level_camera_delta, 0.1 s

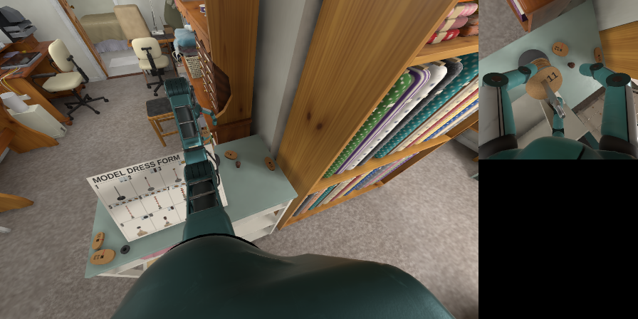R -152 470 536, 36 91 19, 78 -19 -60, 78, tips 0 -47 153, 41 24 152, -41 23 152. Base. Head -24 52. Camera 1492, 0 79 61, 100 0 0

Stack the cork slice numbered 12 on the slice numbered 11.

R500455500500500500501t500500500i500501500m500500500 B500500500
